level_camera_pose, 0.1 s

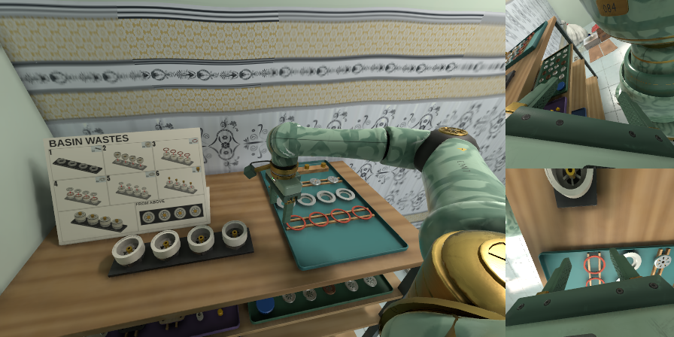R 76 411 427, 0 100 0, -35 0 94, 70. L -142 523 9, 84 45 30, -6 63 -77, 110. Base. Head -43 33. Camera 505, 0 54 84, 100 0 0
R519603357500600500465500594070 L465631252584545530494563423110 B500500500 E500500

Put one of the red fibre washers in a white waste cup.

R529608360500600500475500597070
